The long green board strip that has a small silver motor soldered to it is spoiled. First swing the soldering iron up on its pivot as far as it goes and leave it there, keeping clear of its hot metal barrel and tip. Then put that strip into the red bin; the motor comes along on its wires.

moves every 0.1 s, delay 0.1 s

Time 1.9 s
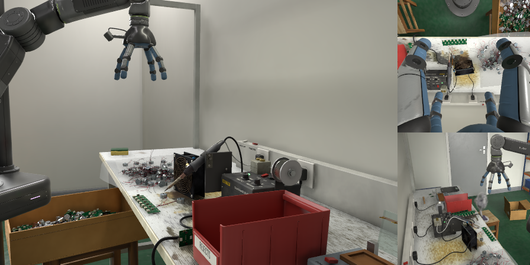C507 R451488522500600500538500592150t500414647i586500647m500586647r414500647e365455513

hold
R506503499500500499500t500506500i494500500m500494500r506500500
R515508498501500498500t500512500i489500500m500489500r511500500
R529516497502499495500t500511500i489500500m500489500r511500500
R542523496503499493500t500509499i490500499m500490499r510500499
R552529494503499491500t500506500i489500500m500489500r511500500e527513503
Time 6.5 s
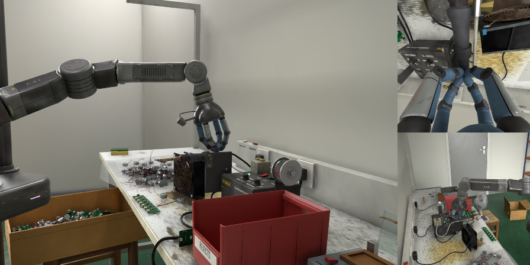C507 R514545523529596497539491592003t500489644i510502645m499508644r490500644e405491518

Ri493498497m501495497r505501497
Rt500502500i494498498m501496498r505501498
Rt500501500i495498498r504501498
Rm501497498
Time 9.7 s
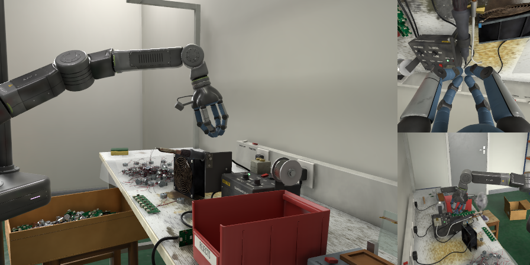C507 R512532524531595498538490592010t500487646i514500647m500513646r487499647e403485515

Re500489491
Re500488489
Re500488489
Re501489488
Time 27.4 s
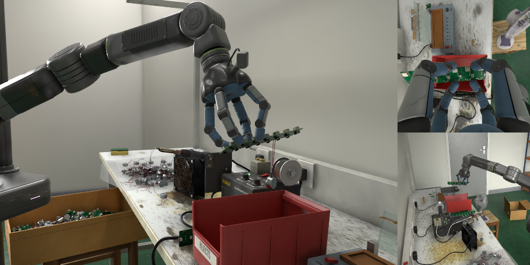C507 R520522408531589467416542535044t500470646i531498644m500530646r470504646e420486468

hold
hold
hold
hold
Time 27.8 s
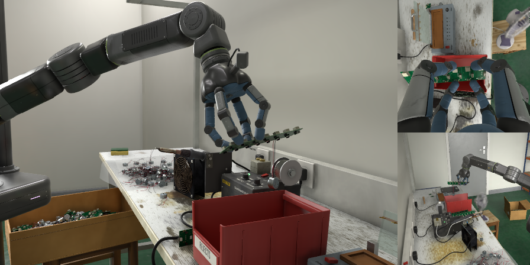C507 R520522408531589467416542535044t500470646i531498644m500530646r470504646e420486468

hold
hold
hold
hold
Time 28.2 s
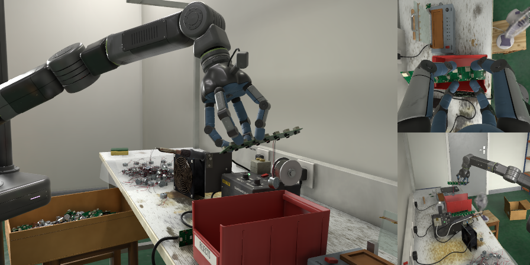C507 R520522408531589467416542535044t500470646i531498644m500530646r470504646e420486468

hold
hold
hold
hold
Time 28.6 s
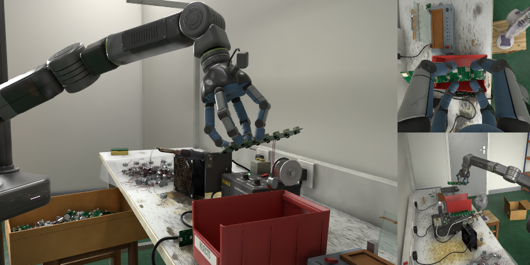C507 R520522408531589467416542535044t500470646i531498644m500530646r470504646e420486468

hold
R500510500501500501500
R501522500502500502500e502504499
R501540500504500503500
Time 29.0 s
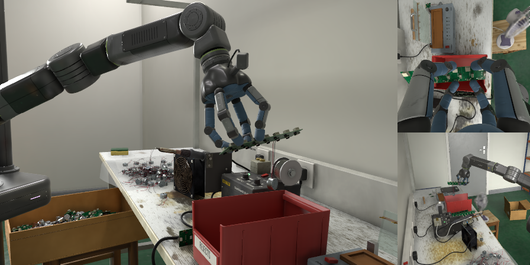C507 R520523408530589467416541535044t500470646i531498644m500530646r470504646e420486468

R501552499505500503500
R501560499506500503500
R501563499506500504500
R501564500506500504500e508523494
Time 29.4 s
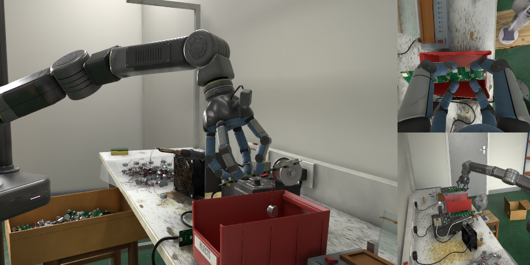C507 R520540408527592472414536537044t500470646i531498644m500530646r470504646e422490468

R501565500506500504500e508525491
R501564500506500504500e508527489
R501562500505500503500e507529487
R501554499505500503500
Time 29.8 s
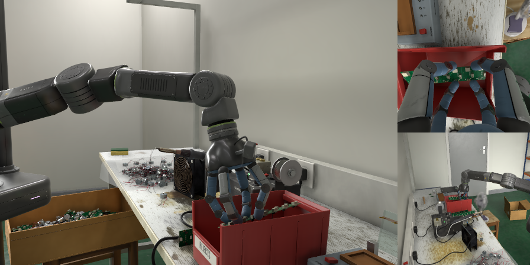C507 R520561408522595478413530539044t500470646i531498644m500530646r470504646e425499465

R500545500504500503500
R500534499503500502500
R500525500
R500515500
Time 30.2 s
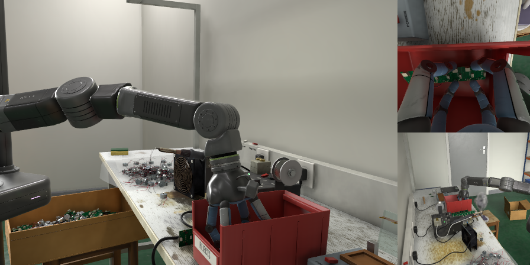C507 R520576408519596482412525540044t500470646i531498644m500530646r470504646e426507461

R501507500501500500500
hold
R500501500
hold
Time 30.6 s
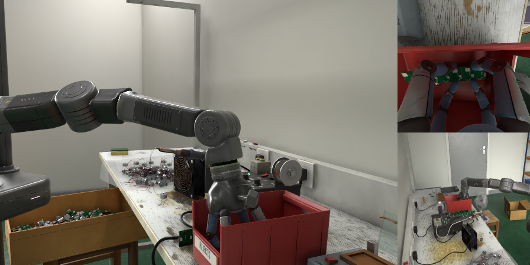C507 R520578408519597483412525541044t500470646i531498644m500530646r470504646e427510459

hold
Rr512497496
Rt500506498i498502500m500493497r509497497
Rt500497499i505502501m500503499r498497499
Rt500488500i511501502m500512501r489497501
Rt500487500i513501502m501514501r486497501
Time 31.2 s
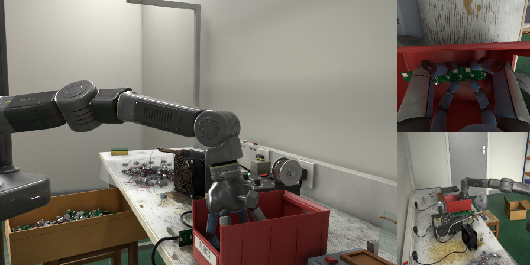C507 R520578408519597483412524541045t500469646i531499644m499530645r470504646e427510460

Rt500488501i511501502m501513502r486496502
Rt500495500m500507500r493498500
Rt500499500i502500500m500502500
hold
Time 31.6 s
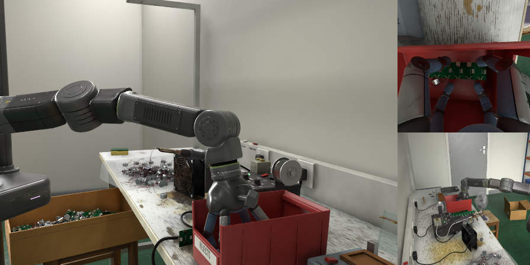C507 R520578408519597483412524541072t500455646i544500647m500544647r456500647e427509460

R500492500499500500500
R500481500498500499500
R500464500497500498500
R499449500495500497500e495469515
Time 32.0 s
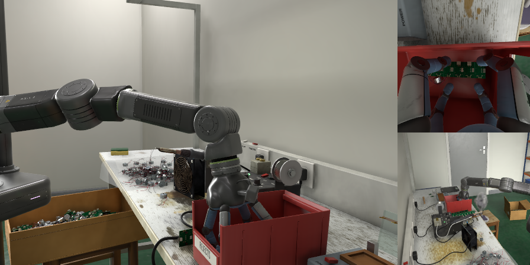C507 R520575408520596482412525540072t500456646i544500646m500544647r456500646e427508460

R499438500494500496500
R499433501494500496500
R498435500494500496500
R499440500495500497500
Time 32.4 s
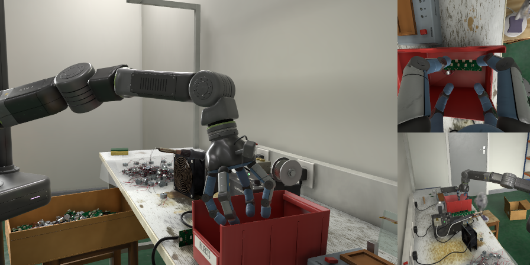C507 R520555408524594476413532539072t500456646i544500646m500544647r456500646e425498465

R499451500496500497500
R499461500497500498500
R499475501
R500486500498500499500e497492500
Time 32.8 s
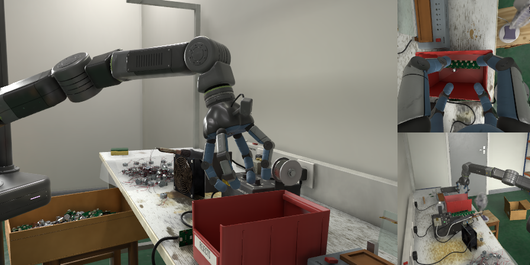C507 R520540408527592472414536537072t500456646i544500646m500544647r456500646e423492468

hold
hold
R500500500500500500500
hold
